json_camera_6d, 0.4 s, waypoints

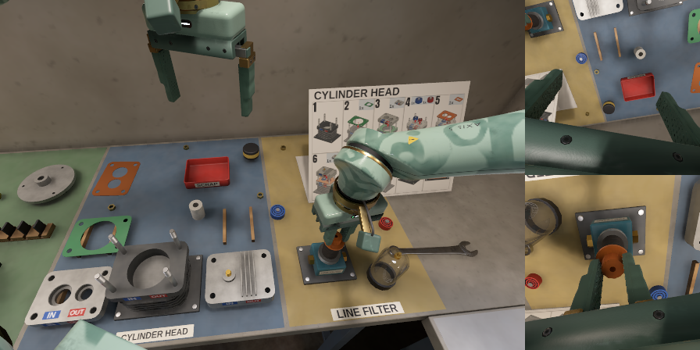R 147 122 512, 0 68 73, -97 17 -16, 24. L -80 -112 381, 0 69 73, -95 -24 22, 110. Base. Head 19 47. Camera 583, 0 -68 -73
{"right": {"position": [0.147, 0.122, 0.512], "rotation": [0.231, 0.713, -0.662, -0.973, 0.168, -0.159], "gripper": 0.024}, "left": {"position": [-0.080, -0.112, 0.381], "rotation": [-0.324, 0.688, -0.649, -0.946, -0.238, 0.219], "gripper": 0.110}, "base": [0.000, 0.000, 0.000], "head": [0.333, 0.819]}

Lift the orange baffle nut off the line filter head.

{"right": {"position": [0.147, 0.120, 0.510], "rotation": [-0.151, 0.721, -0.676, -0.989, -0.107, 0.106], "gripper": 0.034}, "left": {"position": [-0.079, -0.112, 0.380], "rotation": [-0.324, 0.689, -0.649, -0.946, -0.238, 0.219], "gripper": 0.110}, "base": [0.000, 0.000, 0.000], "head": [0.331, 0.818]}
